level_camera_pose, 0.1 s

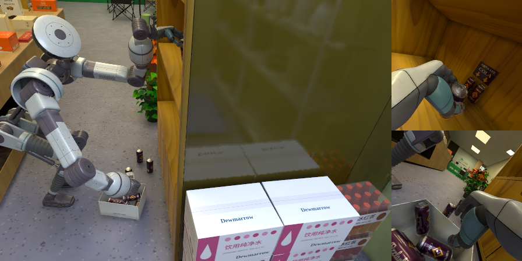R -378 1450 1390, -9 92 37, -20 -38 90, 62, tips 22 17 153, 30 99 154, 5 99 155. L -35 442 1514, 87 47 -16, -24 11 -96, 50, tips 21 -24 153, 29 -94 155, 5 -94 155. Base. Camera 1657, 4 56 83, 100 -7 0
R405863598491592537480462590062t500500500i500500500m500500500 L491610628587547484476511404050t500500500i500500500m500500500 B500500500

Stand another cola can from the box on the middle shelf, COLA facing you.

R406868597491595530478469592062t500501500i500501500 L504615629582554481475503403035t503470493i500520496m501512497
